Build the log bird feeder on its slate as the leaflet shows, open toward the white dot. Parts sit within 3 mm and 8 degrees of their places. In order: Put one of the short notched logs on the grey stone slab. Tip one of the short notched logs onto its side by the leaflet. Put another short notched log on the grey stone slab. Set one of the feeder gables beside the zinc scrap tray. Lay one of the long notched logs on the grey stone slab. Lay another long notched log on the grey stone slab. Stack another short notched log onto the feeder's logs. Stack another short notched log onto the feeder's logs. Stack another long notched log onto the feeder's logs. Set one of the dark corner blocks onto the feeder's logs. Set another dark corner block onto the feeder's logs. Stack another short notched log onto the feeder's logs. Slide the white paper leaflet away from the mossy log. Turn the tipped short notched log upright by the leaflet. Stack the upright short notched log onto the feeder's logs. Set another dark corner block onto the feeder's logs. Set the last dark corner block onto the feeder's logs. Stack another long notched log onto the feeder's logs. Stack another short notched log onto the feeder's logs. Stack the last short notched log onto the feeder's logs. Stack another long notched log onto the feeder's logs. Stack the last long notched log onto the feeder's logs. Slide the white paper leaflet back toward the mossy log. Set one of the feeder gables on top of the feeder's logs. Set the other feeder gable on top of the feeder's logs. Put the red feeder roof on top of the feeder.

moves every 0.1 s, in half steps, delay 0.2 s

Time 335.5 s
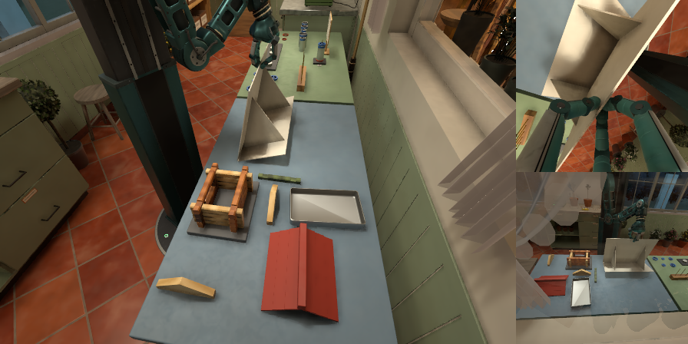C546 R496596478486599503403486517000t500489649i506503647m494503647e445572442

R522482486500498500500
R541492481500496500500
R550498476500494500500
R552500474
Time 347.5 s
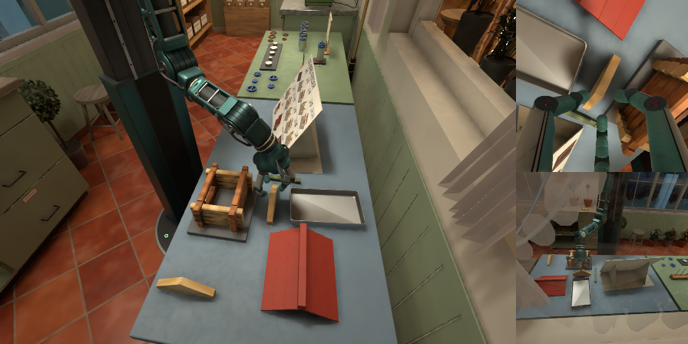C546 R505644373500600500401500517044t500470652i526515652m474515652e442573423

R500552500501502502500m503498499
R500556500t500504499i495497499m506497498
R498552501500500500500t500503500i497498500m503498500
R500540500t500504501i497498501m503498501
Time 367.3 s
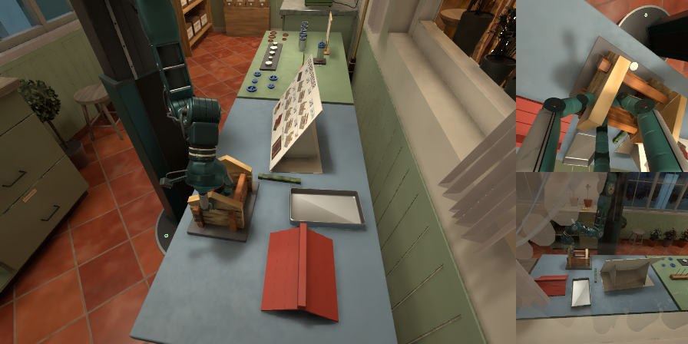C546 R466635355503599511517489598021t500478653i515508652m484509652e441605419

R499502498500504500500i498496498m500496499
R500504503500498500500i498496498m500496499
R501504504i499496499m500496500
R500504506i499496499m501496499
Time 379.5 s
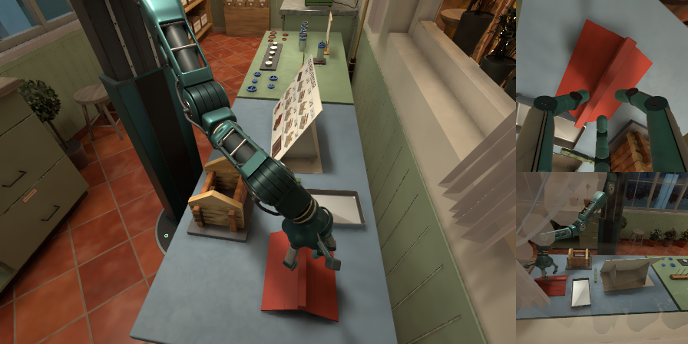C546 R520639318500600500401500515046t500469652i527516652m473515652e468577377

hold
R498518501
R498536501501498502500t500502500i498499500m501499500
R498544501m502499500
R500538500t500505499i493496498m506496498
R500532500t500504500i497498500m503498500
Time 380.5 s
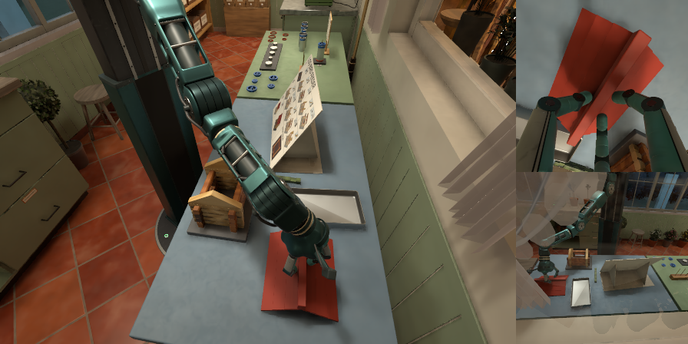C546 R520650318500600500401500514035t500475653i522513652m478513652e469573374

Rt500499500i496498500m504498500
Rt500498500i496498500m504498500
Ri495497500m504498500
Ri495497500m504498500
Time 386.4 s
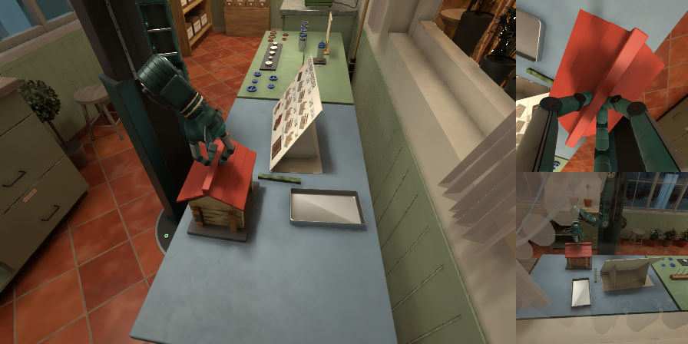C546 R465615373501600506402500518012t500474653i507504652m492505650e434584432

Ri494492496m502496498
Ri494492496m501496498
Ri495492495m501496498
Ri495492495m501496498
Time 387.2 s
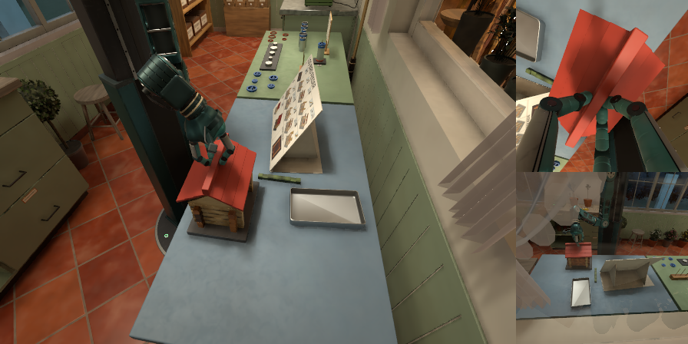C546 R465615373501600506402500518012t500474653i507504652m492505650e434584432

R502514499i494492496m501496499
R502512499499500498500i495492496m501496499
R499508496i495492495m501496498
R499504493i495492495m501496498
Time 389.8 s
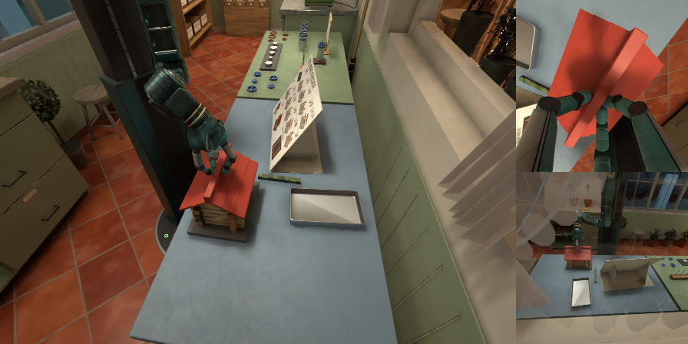C546 R466623372502600499402503519016t500472653i509505652m490505650e432584438

Rt500496499i516509500m488507502
Rt500501499i510506500
R500498500t500501500i506503501m494504501
R500486500t500495500i508504500m491505500
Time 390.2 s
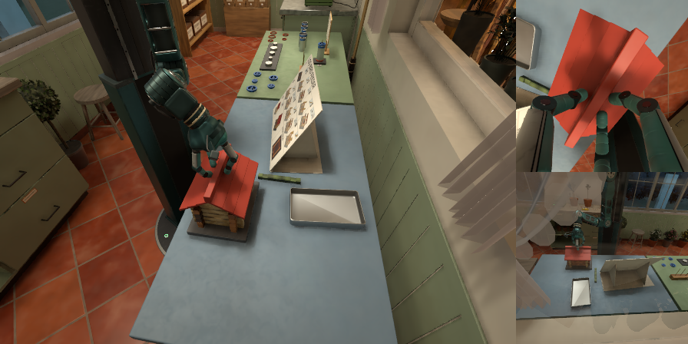C546 R466623372502600499402503519040t500466653i523513652m479512652e432584438

R500470500t500492500i509505500m490506500
R500448500t500495500m493504500
R500432500t500499500
R500422500t500501500
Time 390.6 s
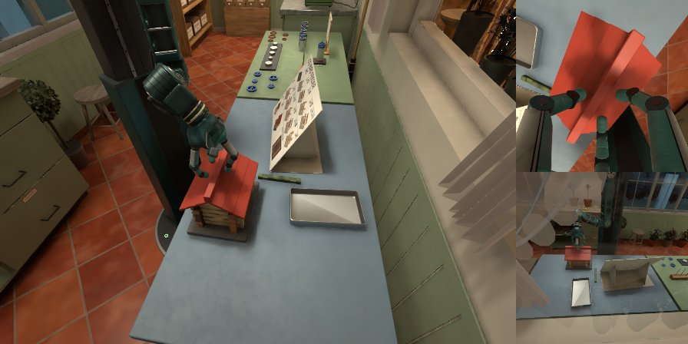C546 R466619372502600499402503519057t500461652i531518652m469518652e433584436

R500424500500500500500
R500438500
R500456500
R500474500
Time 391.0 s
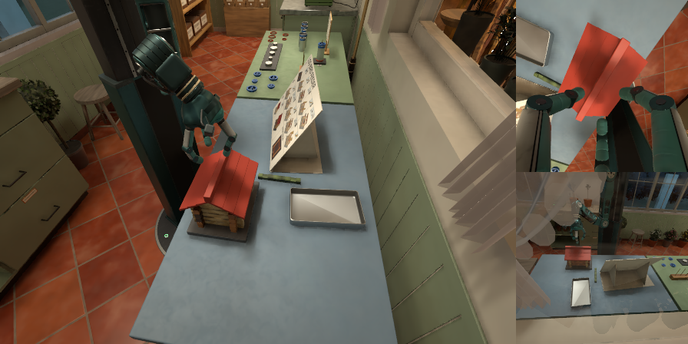C546 R466603372503600498402503519060t500461653i533519652m467519652e435584428

R502488499
R500496500
hold
hold
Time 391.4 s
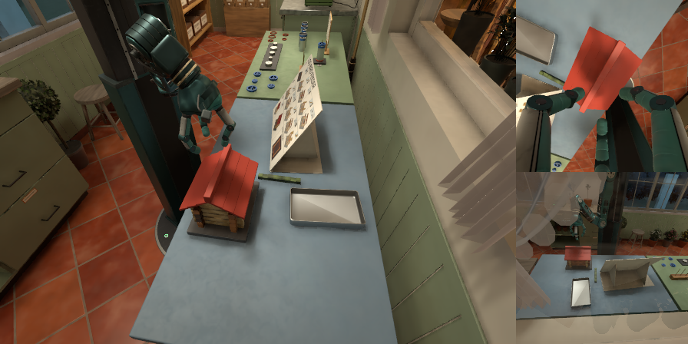C546 R466598372502600499402503519060t500461653i533519652m467519652e435584425

hold
hold
hold
hold
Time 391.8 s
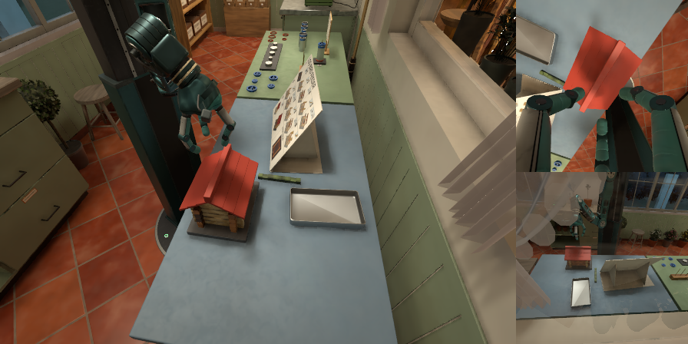C546 R466598372502600499402503519060t500461653i533519652m467519652e435584425

hold
hold
hold
hold
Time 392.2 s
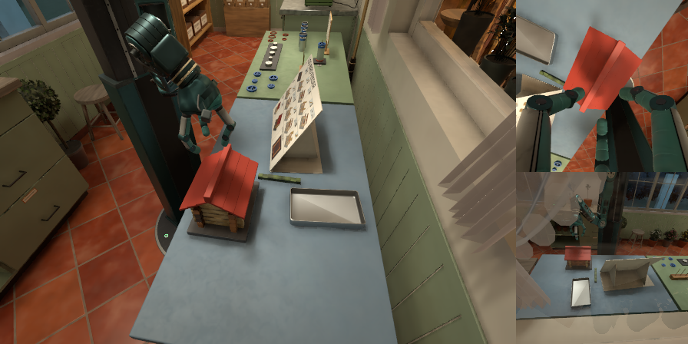C546 R466598372502600499402503519060t500461653i533519652m467519652e435584425

done
